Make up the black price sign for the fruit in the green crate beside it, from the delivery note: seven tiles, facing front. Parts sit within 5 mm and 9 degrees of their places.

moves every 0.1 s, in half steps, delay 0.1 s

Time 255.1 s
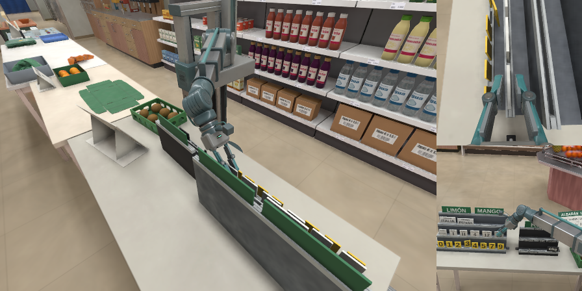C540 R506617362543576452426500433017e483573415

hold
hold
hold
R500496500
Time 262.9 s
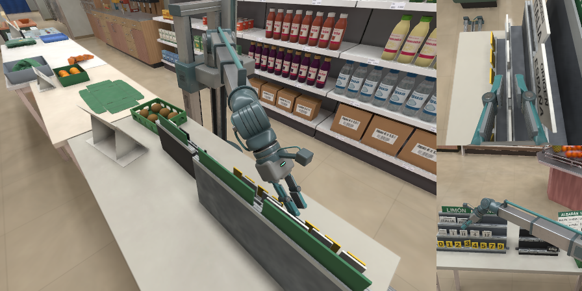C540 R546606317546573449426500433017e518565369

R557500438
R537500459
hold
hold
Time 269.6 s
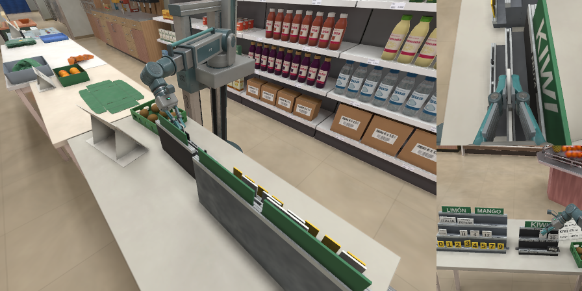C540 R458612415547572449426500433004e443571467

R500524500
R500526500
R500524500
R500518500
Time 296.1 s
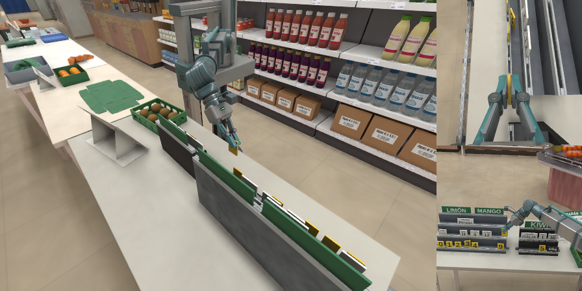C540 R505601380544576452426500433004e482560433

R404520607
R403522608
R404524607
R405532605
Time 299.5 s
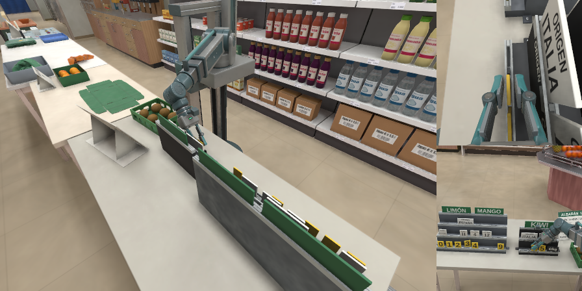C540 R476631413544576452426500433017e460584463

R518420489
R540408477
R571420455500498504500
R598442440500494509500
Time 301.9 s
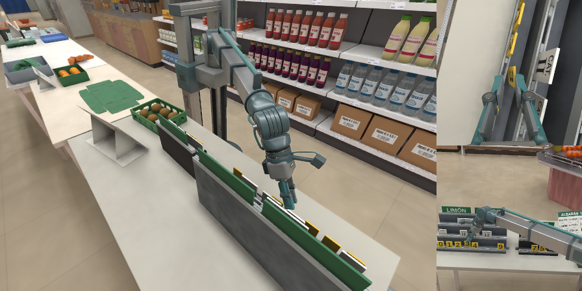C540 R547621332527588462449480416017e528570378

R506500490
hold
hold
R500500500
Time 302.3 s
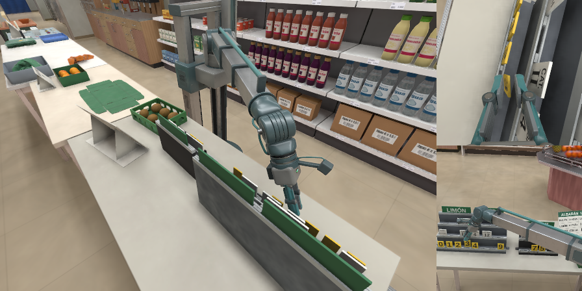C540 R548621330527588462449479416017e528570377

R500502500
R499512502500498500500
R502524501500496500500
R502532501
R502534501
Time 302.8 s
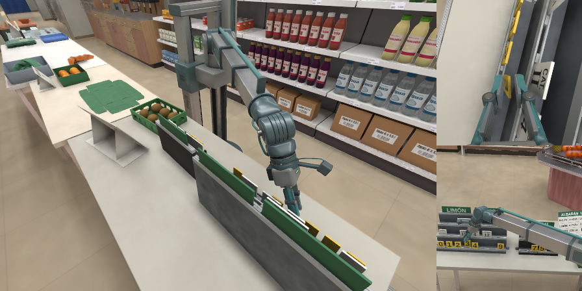C540 R548623330528588462450479416017e528573377

R501532503
R503528504
R502526505
R503524506
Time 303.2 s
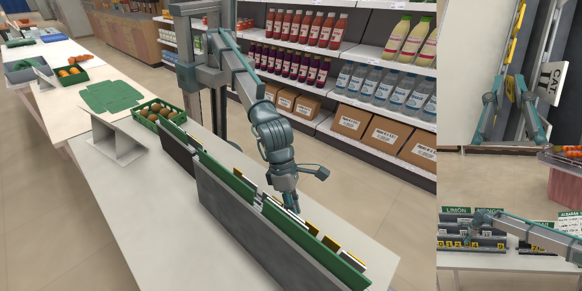C540 R548628331528588462451479416017e528577377

hold
hold
hold
hold
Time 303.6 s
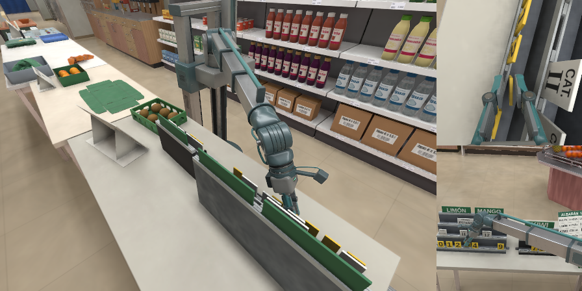C540 R549630331528588462451479416017e528578378

R500502500500500500483
hold
hold
R500500500
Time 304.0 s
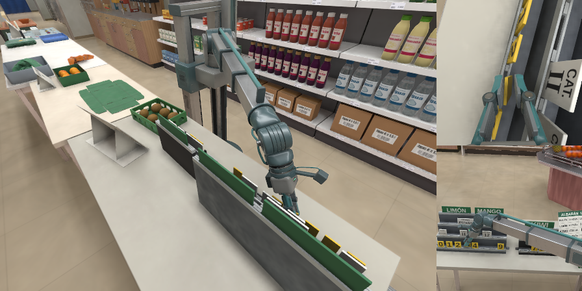C540 R549630331528588462451479416008e528579378

hold
hold
R502496501
R502482501
R502460501
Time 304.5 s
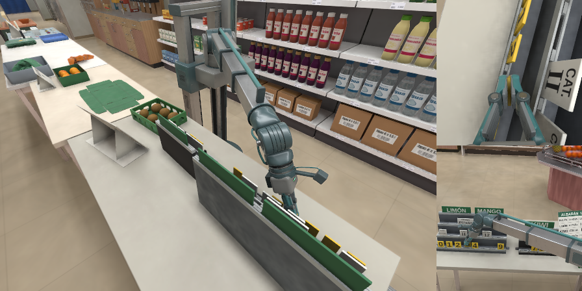C540 R549630331528588462450479416004e528578378

R498432503
R493410508
R485396523501504498500
R471390543504506497500
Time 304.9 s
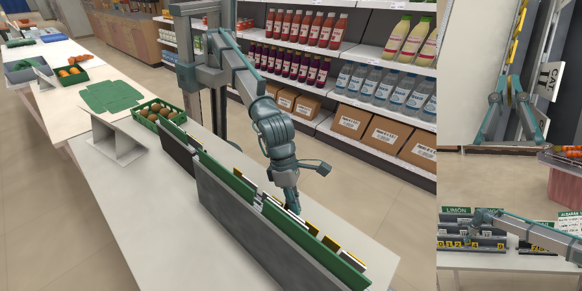C540 R548618332528588462450480416004e528568379

R456406571505510496500
R441430593507512495500
R431462611507512495500
R425486618507514495500
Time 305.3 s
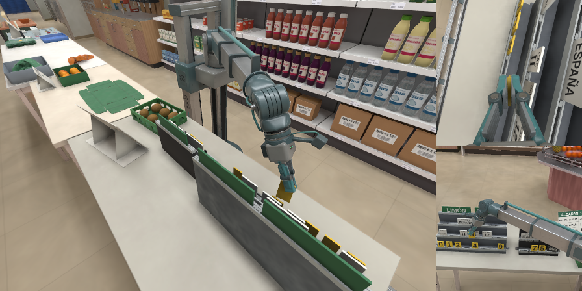C540 R542606342528589463446483418004e521557390

R419502620507514495500
R418510619507514495500
R412514616508514493500
R408516611508512493500
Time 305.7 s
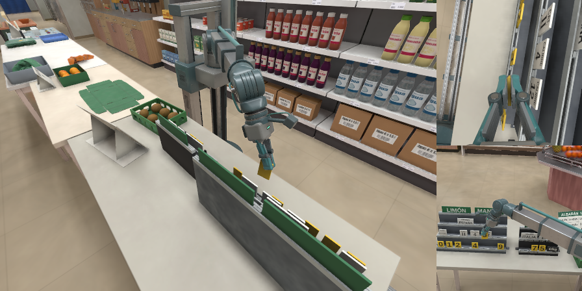C540 R530606361528589464440487421004e510557408

R403516608507512495500
R397516603507512495500
R393518598507514495500
R391520593507514495500
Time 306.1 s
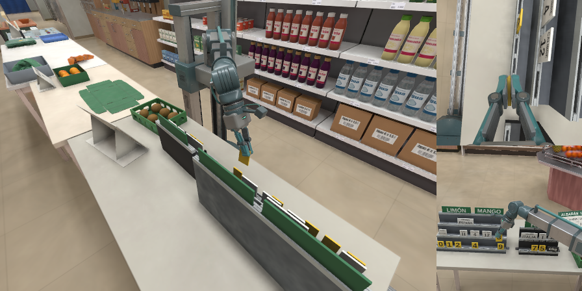C540 R513609379529589466433493426004e496559424

R390528590509514496500
R392536586509512496500
R403548579507512495500
R416556568506510497500
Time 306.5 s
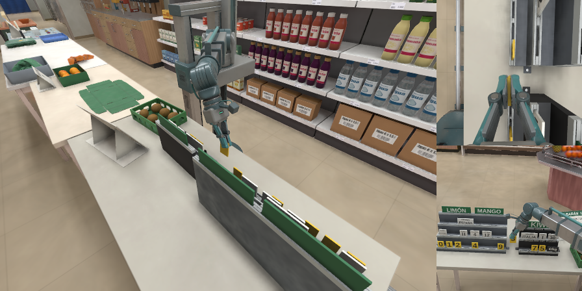C540 R498613391529590467429497430004e482563436

R439560553504508497500
R458556538
R476538523
hold
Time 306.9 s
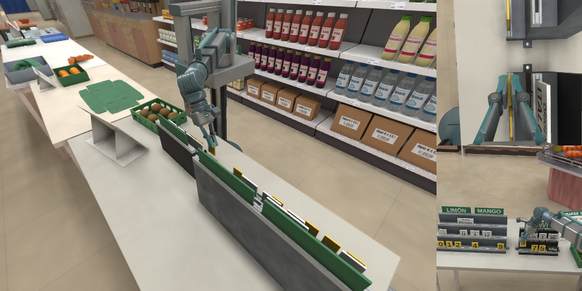C540 R489621399529590468426500433004e476570443

hold
hold
hold
R500506500
R500510500
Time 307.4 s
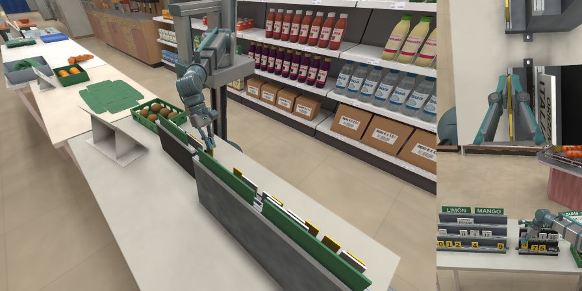C540 R488623400529590468426500433004e475571443

R500516500
R500520500
R500524500
R500524500
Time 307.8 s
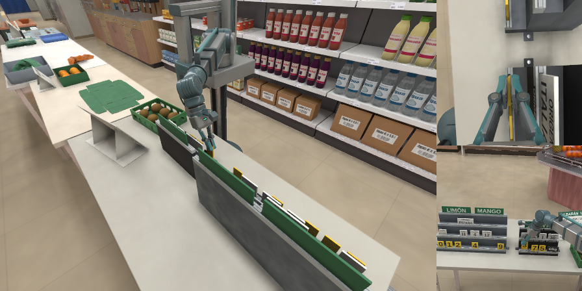C540 R488625400529590468426500433004e475573443

R500526500
R500524500
R498518499
hold
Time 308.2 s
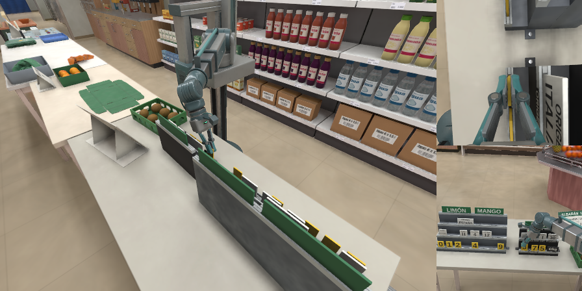C540 R488630400529590468426500433004e475577443

hold
hold
R500502500500500500522
hold
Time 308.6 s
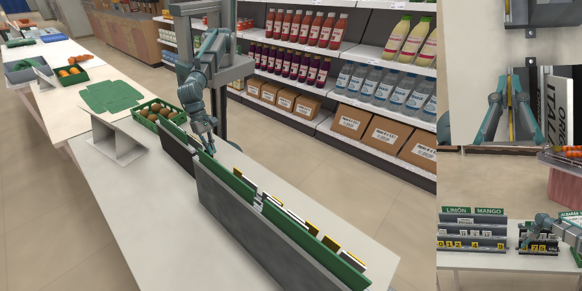C540 R488630400529590468426500433004e475577443

hold
R500500500
hold
hold
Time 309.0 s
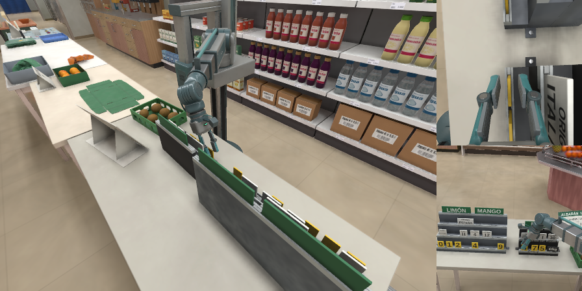C540 R488630400529590468426500433028e475577443

R500496500
R500474500
R499448502
R494418506
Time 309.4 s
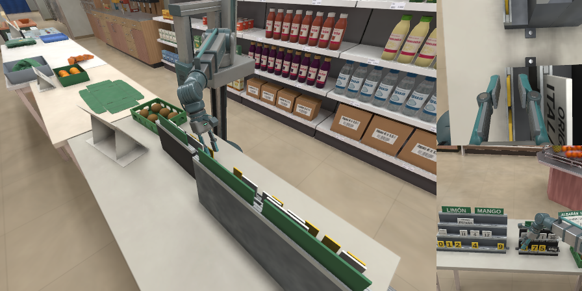C540 R488629400529590468426500433028e475575443

R487396516
R469392535
R451396555
R435408571
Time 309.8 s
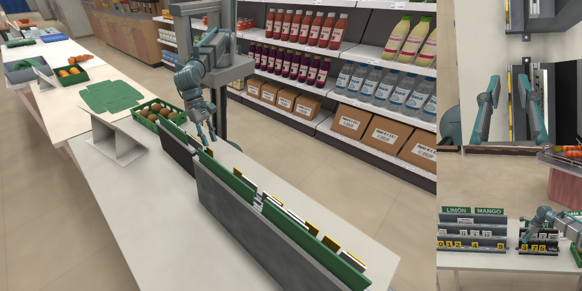C540 R484612404529590468426500433028e472562447

R426418580
R427430581
R433440575
R445452561
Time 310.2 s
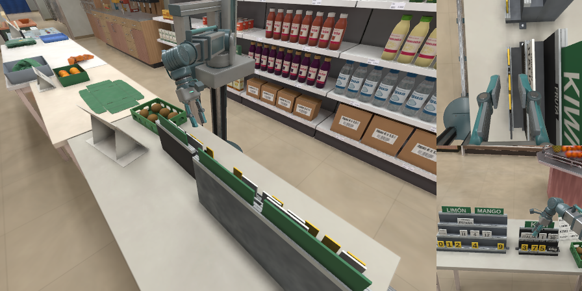C540 R473600416529590468426500433028e464552458

R458464547
R474478531
hold
R494496506
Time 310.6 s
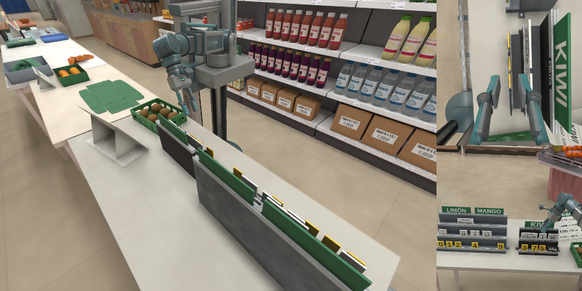C540 R468595422529590468426500433028e459548464

hold
hold
hold
hold
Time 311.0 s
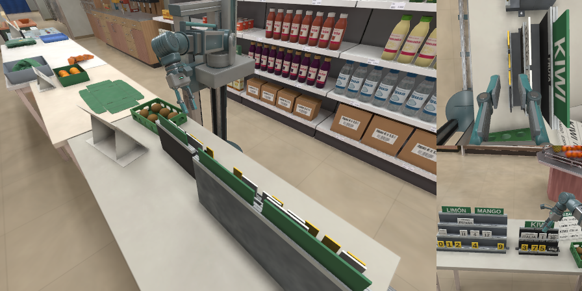C540 R467595422529590468426500433028e459548464

hold
hold
hold
hold
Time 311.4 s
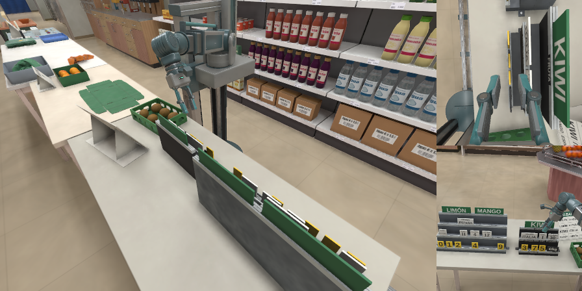C540 R467595422529590468426500433028e459548464

hold
hold
hold
hold
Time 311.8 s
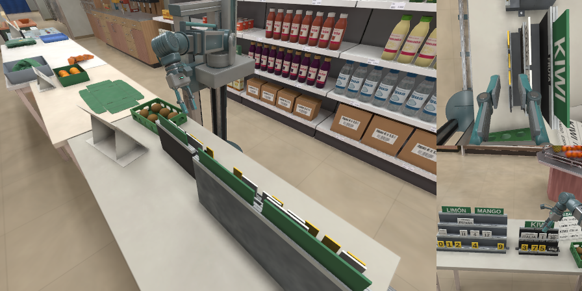C540 R467595422529590468426500433028e459548464

done
